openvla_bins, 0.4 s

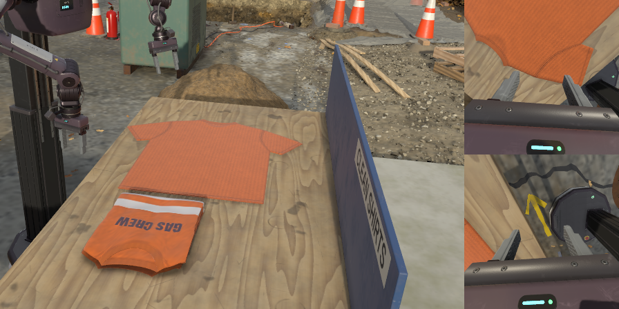R -550 -25 1770, -6 90 43, -90 -23 37, 72. L -268 -356 2119, 16 94 30, -85 28 -45, 72. Base. Camera 867, 5 -90 -43

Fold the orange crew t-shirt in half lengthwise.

128 128 128 128 128 128 144 89 154 153 138 174 158 144 128 128 128
